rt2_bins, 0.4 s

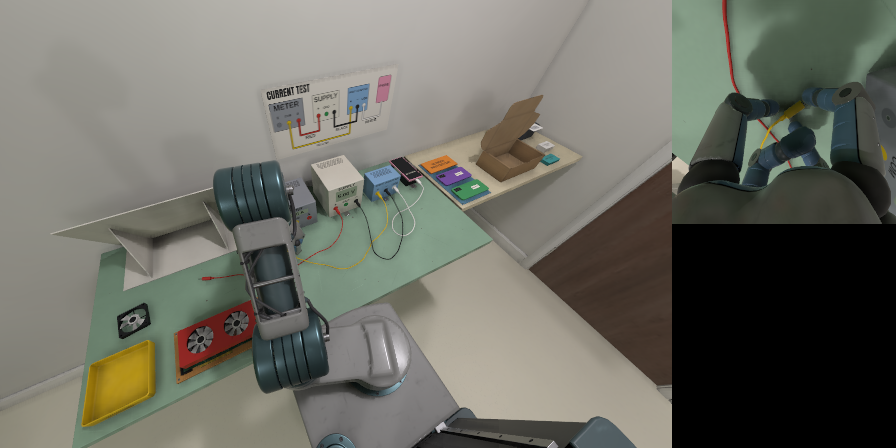R 469 60 22, -7 -3 -100, 44 -90 0, 25, tips 0 -22 157, 45 0 157, 0 22 157, 24 0 99. Base. Head -28 51. Camera 7 128 738, 55 -29 -78, -46 -89 0

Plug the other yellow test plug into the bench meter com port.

0 128 128 132 128 128 128 214 128 128 128 128 128 128 128 128 128 128 128 128 128 128 128 128 128
